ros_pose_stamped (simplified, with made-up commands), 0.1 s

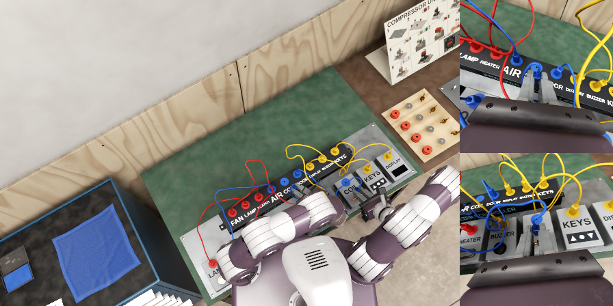R 340 -242 88, 71 40 -57, 50 -87 1, 15. L 357 -12 98, 63 52 -57, 64 -77 -1, 15. Base. Camera -106 71 1554, 39 11 -91, 0 -99 -12
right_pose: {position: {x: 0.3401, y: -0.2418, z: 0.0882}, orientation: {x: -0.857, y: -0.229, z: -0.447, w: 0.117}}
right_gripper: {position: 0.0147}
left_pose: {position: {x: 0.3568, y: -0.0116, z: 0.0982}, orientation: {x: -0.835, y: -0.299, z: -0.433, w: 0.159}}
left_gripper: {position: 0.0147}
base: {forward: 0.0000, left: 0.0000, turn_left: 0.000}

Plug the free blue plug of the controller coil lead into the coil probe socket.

right_pose: {position: {x: 0.3443, y: -0.2394, z: 0.0879}, orientation: {x: -0.858, y: -0.229, z: -0.445, w: 0.117}}
right_gripper: {position: 0.0004}
left_pose: {position: {x: 0.3608, y: -0.0085, z: 0.0974}, orientation: {x: -0.835, y: -0.300, z: -0.433, w: 0.159}}
left_gripper: {position: 0.0000}
